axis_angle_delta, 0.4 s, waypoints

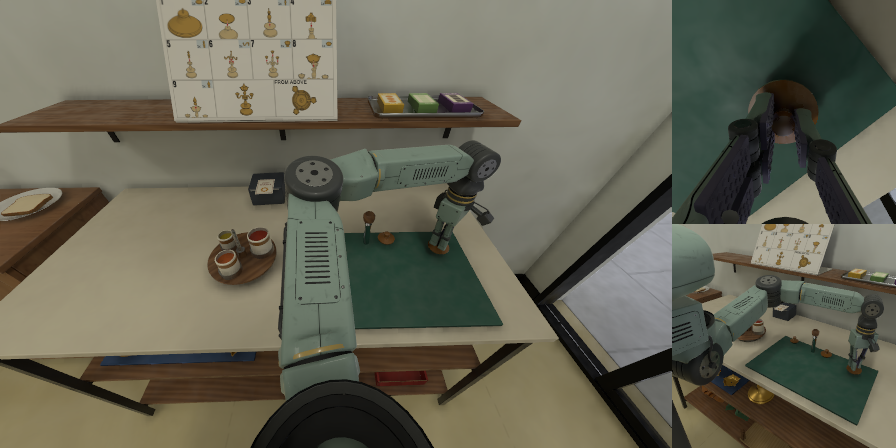R 720 -269 62, 0 0 -100, 74 -67 0, 15. Base. Camera 239 5 553, 73 4 -68, 6 -100 0

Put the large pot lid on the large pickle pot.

position: 0.0 0.7 8.1; gripper: 0.0
base: 0.0 0.0 0.0
